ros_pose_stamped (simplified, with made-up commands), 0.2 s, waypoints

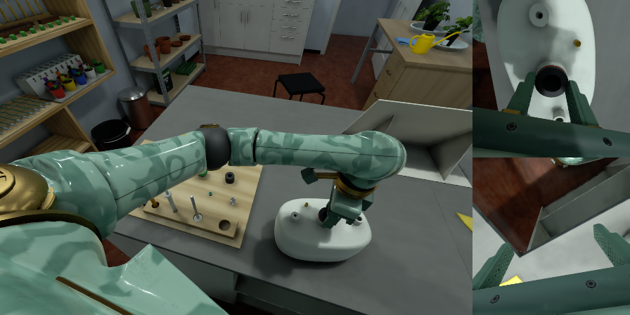R 305 -290 189, 0 0 -100, 0 100 0, 110. L 459 -9 146, 1 0 -100, 99 16 1, 42. Base. Head 35 47. Camera 141 45 598, 56 39 -74, 57 -82 0
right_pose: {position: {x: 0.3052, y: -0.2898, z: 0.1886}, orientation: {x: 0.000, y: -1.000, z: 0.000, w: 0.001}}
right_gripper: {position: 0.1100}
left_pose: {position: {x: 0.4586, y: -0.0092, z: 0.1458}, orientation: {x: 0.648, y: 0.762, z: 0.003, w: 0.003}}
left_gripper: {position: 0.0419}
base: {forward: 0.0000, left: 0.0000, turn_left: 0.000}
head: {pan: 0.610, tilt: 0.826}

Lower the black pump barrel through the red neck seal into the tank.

right_pose: {position: {x: 0.3055, y: -0.2900, z: 0.1889}, orientation: {x: 0.000, y: -1.000, z: 0.000, w: 0.000}}
left_pose: {position: {x: 0.4582, y: -0.0099, z: 0.1454}, orientation: {x: 0.647, y: 0.763, z: 0.003, w: 0.003}}
left_gripper: {position: 0.0519}
base: {forward: 0.0002, left: -0.0005, turn_left: 0.000}
